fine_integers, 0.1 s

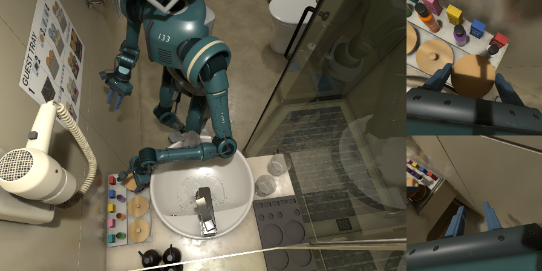R 369 -41 982, 66 14 -74, 20 -98 0, 35. L 491 268 879, 44 -14 -89, -29 -96 1, 87. Base. Camera 458 641 1912, -29 -30 -91, -76 64 3
36858,-4141,98199,-28414,-2891,-11063,3516,49076,26843,87880,29473,-4337,7182,8680,0,0,0

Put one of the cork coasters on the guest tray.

36857,-4139,98202,-28413,-2891,-11063,3516,47246,27965,91184,29740,-3443,7115,8303,6,-9,-3
